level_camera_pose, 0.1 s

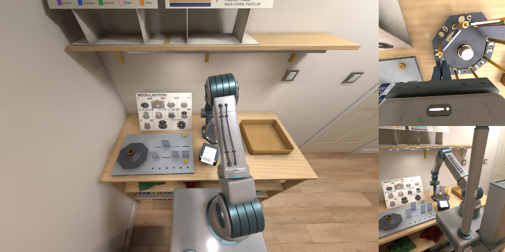R 134 688 637, 0 100 0, 100 0 0, 2. Base. Head -1 49. Camera 812, 0 75 66, 100 0 0
R534672409500600500600500500002 B500500500 E500500

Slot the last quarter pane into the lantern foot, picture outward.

R534673409500600500600500500000
